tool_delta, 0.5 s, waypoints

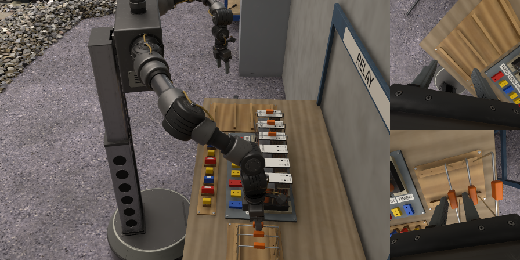R 187 1056 882, 14 99 -1, -9 0 -100, 30. L 124 988 1878, 9 99 5, 49 0 -87, 71. Base. Camera 1255, -2 60 80, 100 3 0

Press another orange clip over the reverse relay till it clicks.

R500500506500500500500 L500500500 B500500500
